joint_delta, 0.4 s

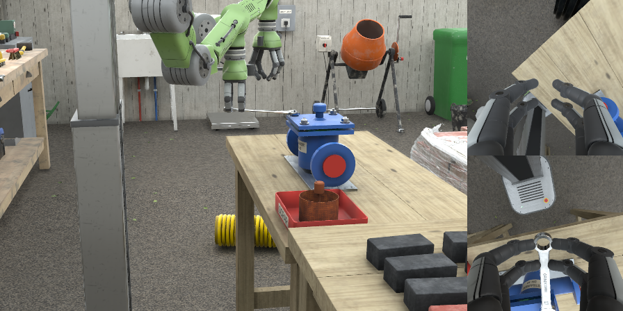R joints -59 -23 51 85 120 147 101, 255 91 967, 1 0 -100, 20 98 0, 19, tips 18 -19 130, 18 15 130, -18 11 130, -18 -15 130. L joints 34 -19 71 61 121 147 -135, 409 417 1021, 0 1 -100, 74 -67 0, 22, tips 18 19 147, 18 -19 147, -18 -19 146, -18 19 146. Torso joints 836. Base. Camera 1 -1634 1315, 14 95 -26, 99 -14 -1

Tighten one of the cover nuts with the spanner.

R492548476482504500560485t500518490i500477484m502478482r500525483 L503504497497503498499499t500499500i500500500m500500500r500500500 B500500500
